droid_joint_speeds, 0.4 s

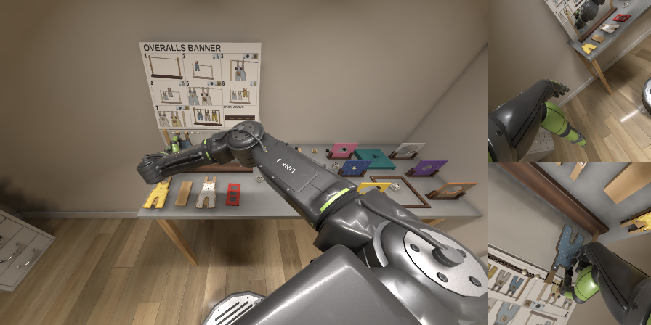R joints 87 1 -112 64 26 -80 -64, 691 -77 169, 84 -46 27, 29 -4 -96, 10, tips 18 29 107, 17 65 108, 6 43 74, -10 40 63, -21 39 57. L joints 137 107 -107 105 106 -89 -31, 328 483 239, 0 -1 -100, -81 58 -1, 96, tips 15 12 123, 21 -106 124, 4 -106 125, -13 -107 122, -28 -104 102. Torso joints 439. Base. Head -30 44. Camera 94 -37 562, 62 -36 -69, -49 -87 0

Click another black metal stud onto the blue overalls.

[0.06, 0.06, 0.19, 0.14, 0.30, -0.04, -0.17, 0.89, 0.000, 0.000, 0.000, 0.000, 0.000, 0.000, 0.000, 0.000, 0.000, 0.000, 0.000, 0.007, 0.000, 0.000, 0.007, 0.00, 0.00, 0.00, 0.00, 0.00, 0.00, 0.00, 0.00, 0.000, 0.000, 0.000, 0.000, 0.000, 0.000, 0.000, 0.000, 0.000, 0.000, 0.000, 0.000, 0.000, 0.000, 0.000, 0.000, 0.000, 0.000, 0.000, 0.00, 0.00]
